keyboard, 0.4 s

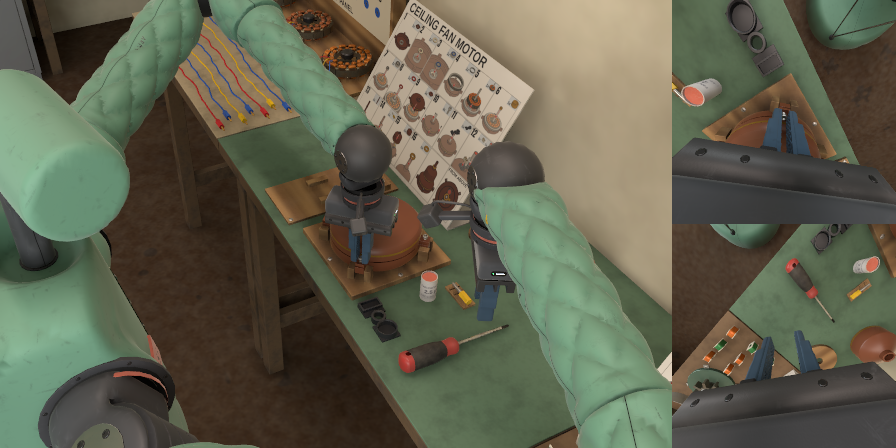R 196 764 736, 0 100 0, 6 0 100, 30. L 37 897 977, 0 100 0, -95 0 32, 8. Camera 963, 0 65 76, 100 1 0

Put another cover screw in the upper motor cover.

R> a4 f14 w14 q4 z12 L> r3 z10
